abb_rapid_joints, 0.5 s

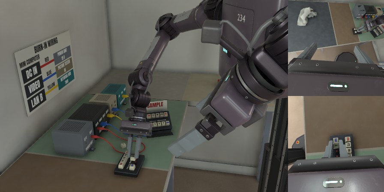R joints 54 64 -96 108 -27 -8 -127, 408 -158 69, 23 49 -84, 91 -42 1, 16. L joints 69 124 -52 134 -50 41 -88, 362 328 450, 44 -52 -73, -63 -76 16, 110. Torso joints 865. Base. Camera 506 729 687, -15 -90 -40, -98 18 -3
T_ROB_R: MoveAbsJ [54.0,64.5,-96.3,108.3,-27.1,-7.8,-127.4], vmax, fine, tool0;
T_ROB_R: g_MoveTo 16.4;
T_ROB_L: MoveAbsJ [68.8,123.6,-51.7,133.6,-50.3,40.9,-87.9], vmax, fine, tool0;
T_ROB_L: g_MoveTo 110.0;
Set_torso [865.2];
Set_base [0.0,0.0,0.0];

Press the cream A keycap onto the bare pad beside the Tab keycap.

T_ROB_R: MoveAbsJ [51.5,62.1,-97.2,104.2,-23.7,-6.9,-129.8], vmax, fine, tool0;
T_ROB_R: g_MoveTo 0.0;
Set_base [0.1,0.1,0.0];
